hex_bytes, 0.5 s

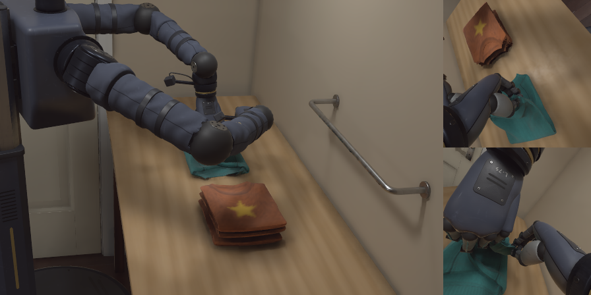R 102 756 1561, -10 91 41, -7 -42 90, 0, tips 15 38 124, 21 53 126, 4 52 127, -12 47 122, -28 49 109. L -9 763 1542, -11 88 47, -34 -48 81, 0, tips 12 -49 119, 22 -57 125, 3 -60 126, -13 -52 122, -28 -53 109. Camera 864, 3 46 89, 100 -7 0

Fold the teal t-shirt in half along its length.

7C36669217658147FFFFF80080080080080080080080080080080080080080080083E66D8F174F7EA7FCFFF7FD7F07FE800800800800800800800800800800800800
